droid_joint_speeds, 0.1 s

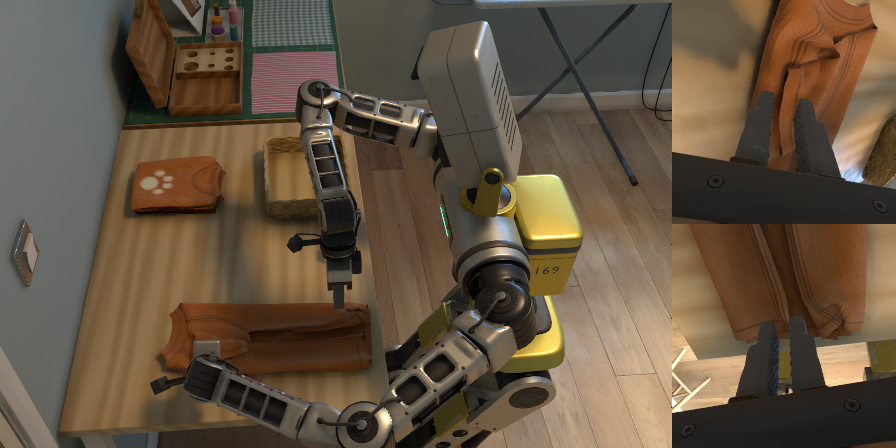R joints 100 20 -99 120 -85 71 100, 309 13 112, 0 17 -99, -2 -99 -17, 10. L joints 71 35 -76 67 -71 62 21, 574 110 57, 11 -65 -75, -4 -76 65, 18. Torso joints 379. Base. Camera 381 918 1271, -5 -69 -72, -100 7 0

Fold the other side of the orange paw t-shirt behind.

[0.00, 0.00, 0.00, 0.00, 0.00, 0.00, 0.00, 0.91, -0.25, -0.13, 0.22, -0.38, 0.35, 0.06, -0.52, 0.85, 0.000, 0.000, 0.000, 0.00]
